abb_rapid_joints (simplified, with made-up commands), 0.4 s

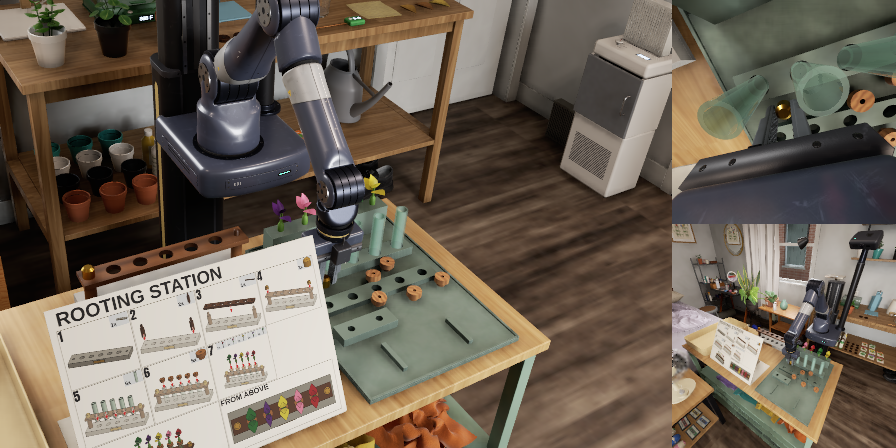R joints 3 52 78 0 55 -3, 547 -27 40, -9 0 -100, 0 100 0, 21. Torso joints 477. Base. Camera 1536 -715 1019, -67 47 -58, 53 85 8
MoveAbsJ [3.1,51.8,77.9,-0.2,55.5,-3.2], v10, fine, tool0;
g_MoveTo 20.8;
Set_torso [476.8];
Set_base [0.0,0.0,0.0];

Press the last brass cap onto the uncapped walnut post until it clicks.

MoveAbsJ [3.2,43.0,76.2,-0.2,66.0,-3.3], v300, fine, tool0;
g_MoveTo 0.0;
